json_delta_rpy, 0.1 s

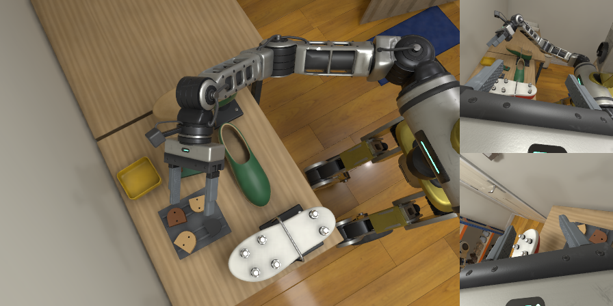R 615 -72 288, 38 81 -45, 68 -57 -46, 77. L 376 244 445, 7 -97 -22, -100 -7 1, 110. Base. Camera 561 39 931, -7 -27 -96, -94 34 -2

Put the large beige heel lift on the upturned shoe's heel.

{"right": {"position": {"x": 10.2, "y": 7.2, "z": -21.2}, "rotation": {"roll": -3.5, "pitch": 0.2, "yaw": -1.0}}}
